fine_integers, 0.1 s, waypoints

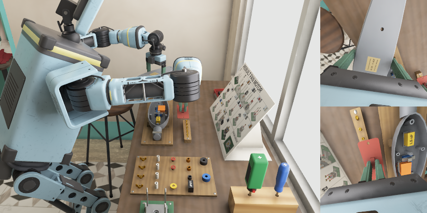R 537 -201 79, -2 -1 -100, -81 59 1, 11. L 596 122 127, 0 0 -100, 22 -98 0, 100. Base. Camera -166 -1051 716, 49 72 -49, 83 -56 0
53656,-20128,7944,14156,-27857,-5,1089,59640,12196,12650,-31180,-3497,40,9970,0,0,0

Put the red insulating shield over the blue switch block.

50377,-13147,8530,14197,-27883,-148,819,59648,12222,12626,-31258,-3502,18,8995,12,10,2
